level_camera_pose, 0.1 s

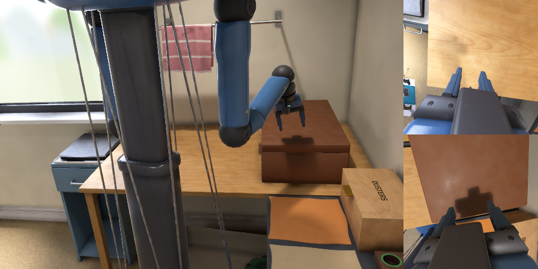R 315 513 1276, 22 95 24, 97 -19 -13, 76. L -352 534 1467, 4 98 20, 99 -1 -17, 41. Base. Camera 1516, -3 38 92, 100 8 0
R579628569522595524597481487076 L412633617504598520599499483041 B500500500

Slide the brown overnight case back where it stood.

R583629563517596522598486487080
